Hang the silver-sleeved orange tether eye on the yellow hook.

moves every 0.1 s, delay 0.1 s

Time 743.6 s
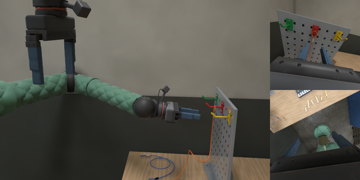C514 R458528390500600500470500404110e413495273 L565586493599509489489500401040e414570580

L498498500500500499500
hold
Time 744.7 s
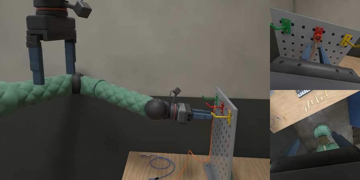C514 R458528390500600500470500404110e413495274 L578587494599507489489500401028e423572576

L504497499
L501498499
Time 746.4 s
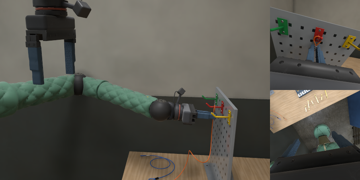C514 R458528390500600500470500404110e413495274 L581587493599507489489500401008e425572575

hold
L498497499
L496496498
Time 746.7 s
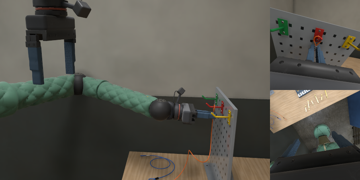C514 R458528390500600500470500404110e413495273 L581587493599507489489500401008e425572575

L493494498
L489493499
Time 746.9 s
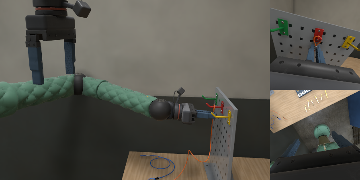C514 R458528390500600500470500404110e413495273 L581587493599507489489500401008e425572575

L486492500
L484490500
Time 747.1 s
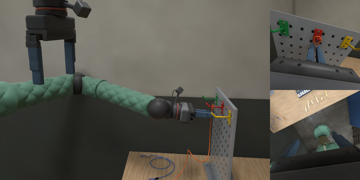C514 R458528390500600500470500404110e413495273 L579586493599507489489500401008e423572576

L482487501
L481488499
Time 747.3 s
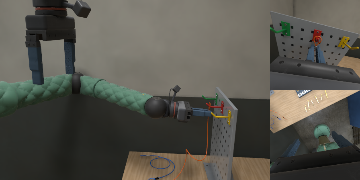C514 R457528390500600500470500404110e413495273 L576584493599507489489500401008e421571577

L481490495
L483493486
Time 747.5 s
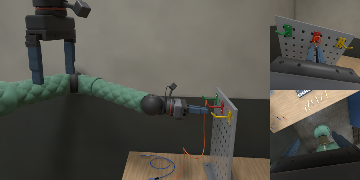C514 R457528390500600500470500404110e413495273 L572582493599507489489500401008e418570579

L485495477
L488497466
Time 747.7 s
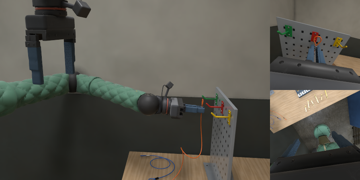C514 R457528390500600500470500404110e413495273 L569580491599507489489500401008e417570579

L491498459
L495499455e532504482
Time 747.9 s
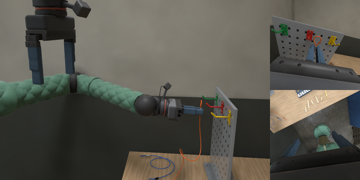C514 R457528390500600500470500404110e413495273 L566580485599507489489500401008e420571578

L499499457e533502481
L503498467e529502482
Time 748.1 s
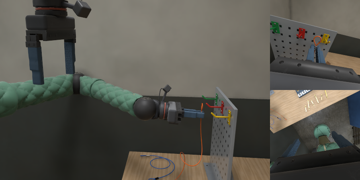C514 R458528390500600500470500404110e413495273 L565581475599507489489500401008e425572575

L505499479e522506485
L503498490e513505491
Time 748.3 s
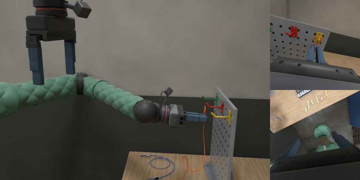C514 R458529390500600500470500404110e413495274 L566581468599507489489500401008e431572572

Le508503494
hold
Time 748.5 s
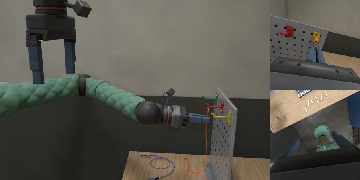C514 R458528390500600500470500404110e413494274 L567581466599507489489500401008e433572570

hold
hold
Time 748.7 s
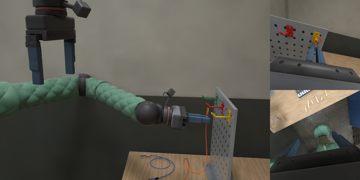C514 R457528390500600500470500404110e413494274 L567581466599507489489500401008e433572570

L505502499
L512506499
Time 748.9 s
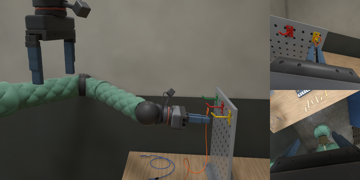C514 R457528390500600500470500404110e413495273 L567581465599507489489500401008e433572570

L515509498
L515510497
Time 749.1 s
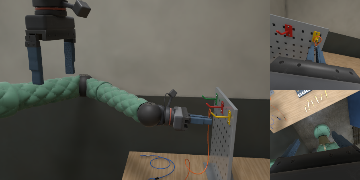C514 R457528390500600500470500404110e413495273 L570582465599507489489500401008e434573569

L514507497
L513504498
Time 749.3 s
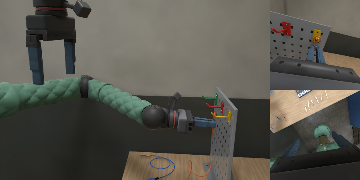C514 R458528390500600500470500404110e413495274 L573585465599507489489500401008e437574567

L509502498
L505501498
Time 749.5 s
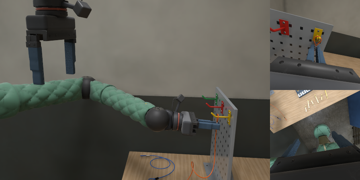C514 R458528390500600500470500404110e413494274 L577586465599507489489500401008e438575566

L502500499
Le506498496
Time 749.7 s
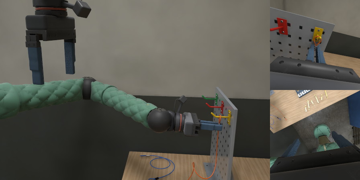C514 R458528390500600500470500404110e413494274 L578587464599507489489500401008e439576565

hold
hold
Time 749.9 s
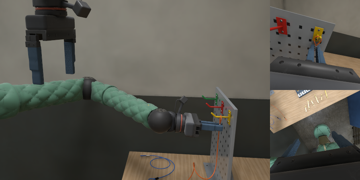C514 R458528390500600500470500404110e413495274 L578587464599507489489500401008e440575565

hold
L498498499500500500520
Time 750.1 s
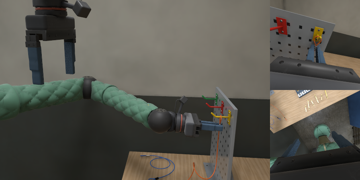C514 R458528390500600500470500404110e413495274 L578587464599507489489500401008e440575565

hold
hold
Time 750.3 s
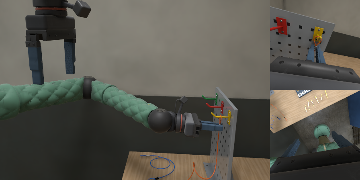C514 R458528390500600500470500404110e413495274 L578587464599507489489500401008e440575565

hold
L498498500500500500512
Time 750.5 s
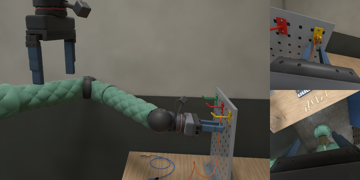C514 R458528390500600500470500404110e413495274 L578587464599507489489500401028e440575565

L492498500
L483498501
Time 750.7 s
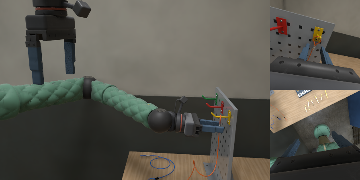C514 R458528390500600500470500404110e413495274 L578587464599507489489500401040e440575565

L471497502
L464497503
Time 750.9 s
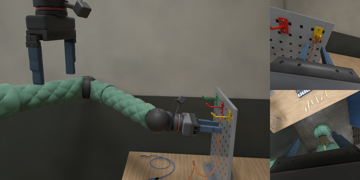C514 R458528390500600500470500404110e413495274 L575588465599507489489500401040e438574566

L462498503
L465498503
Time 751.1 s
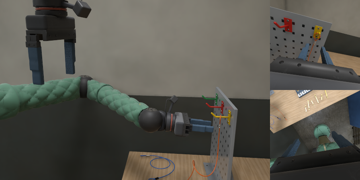C514 R458528390500600500470500404110e413495274 L568587466599507489489500401040e433574570

L474498501
L483499501
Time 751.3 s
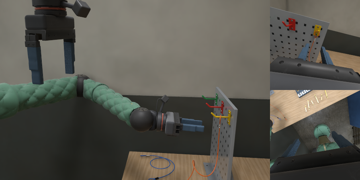C514 R457528390500600500470500404110e413495274 L560587466599507489489500401040e429574573

L492499500
hold
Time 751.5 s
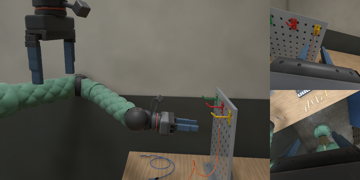C514 R457528390500600500470500404110e413496274 L557587467599507489489500401040e427574574

hold
L498497499
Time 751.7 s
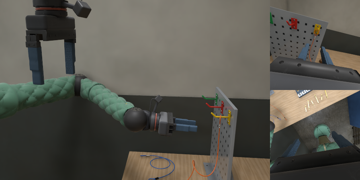C514 R458528390500600500470500404110e413496274 L556588467599507489489500401040e426574574

hold
hold
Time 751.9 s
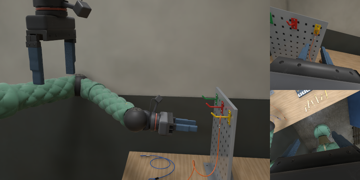C514 R458528390500600500470500404110e413496274 L556587467599507489489500401040e426574574

hold
hold
